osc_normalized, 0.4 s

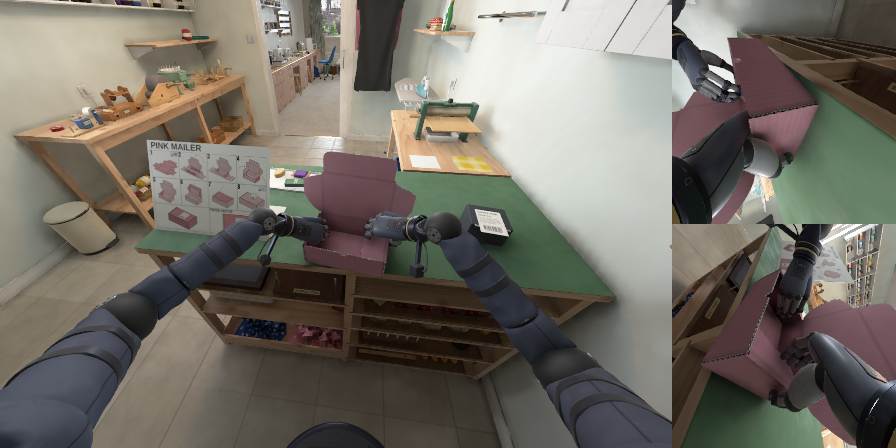R 607 -117 62, 49 -3 -87, 33 93 15, 50, tips 15 15 124, 21 81 126, 4 78 125, -13 79 122, -27 81 109. L 662 85 23, 73 -9 -67, 21 97 10, 4, tips 13 -37 123, 17 -56 124, 4 -56 123, -12 -54 121, -28 -57 109. Base. Head 2 42. Camera 132 2 549, 74 3 -67, 3 -100 0

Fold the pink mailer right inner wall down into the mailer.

[0.000, -0.020, -0.067, -0.219, -0.106, -0.018, 0.18, 0.006, 0.036, -0.006, 0.001, -0.006, -0.006, 0.000, -0.008, -0.005, 0.000, -0.018, 0.000, 0.000, -0.019, 0.000, 0.000, 0.000, 0.000, 0.000, 0.000, 0.000, 1.00, 0.000, 0.000, 0.000, 0.000, 0.000, 0.000, 0.000, 0.000, 0.000, 0.000, 0.000, 0.000, 0.000, 0.000, 0.000, 0.000, 0.000, 0.000, 0.000, 0.000]
